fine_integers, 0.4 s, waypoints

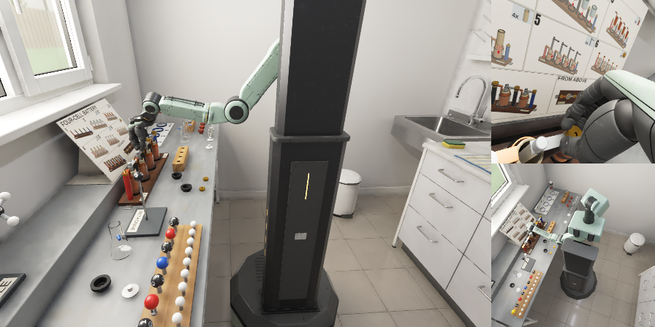R 188 695 162, 3 3 -100, 68 73 5, 14, tips 20 42 148, 31 67 148, 8 82 151, -13 51 67. Base. Camera -968 273 627, 90 -6 -44, -6 -100 1
18763,69547,16230,11416,29053,660,1362,2017,4163,14782,3073,6717,14814,766,8153,15070,-1339,5117,6708,0,0,0

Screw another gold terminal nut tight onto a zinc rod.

19309,69181,16241,11541,29001,655,1688,1961,3973,14718,3049,6898,14783,753,8354,14971,-1337,5121,6699,2,0,-4
